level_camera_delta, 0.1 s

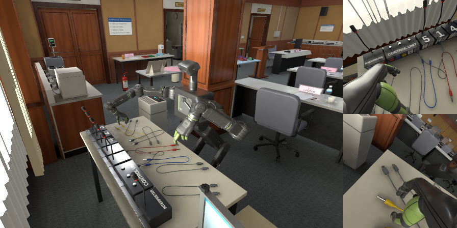R -443 798 1609, -1 100 3, 87 0 49, 42, tips 15 18 124, 24 74 126, 7 76 125, -10 40 66, -22 39 59. L 65 563 973, 7 87 48, 76 -36 54, 96, tips 15 12 123, 23 -106 124, 6 -106 125, -10 -40 66, -21 -39 60. Base. Camera 1642, 0 40 91, 100 0 0

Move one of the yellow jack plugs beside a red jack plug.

R499519504500513500491t500504500i500494500m500495500r500500500l500500500 L500500500t500500500i499500500m500500500r500500500l500500500 B500500500
